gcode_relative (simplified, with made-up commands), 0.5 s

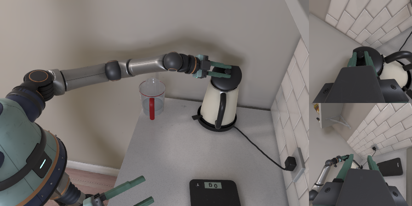R 513 -105 287, 80 60 8, 47 -53 -71, 44. L 728 433 284, 90 31 -31, 1 -72 -70, 23. Camera 598 -391 849, -14 72 -68, 98 18 -2

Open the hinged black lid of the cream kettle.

T2 G91 G1 X-1.8 Y-25.9 Z8.0 A20.3 B-1.4 C0.3 S20.6
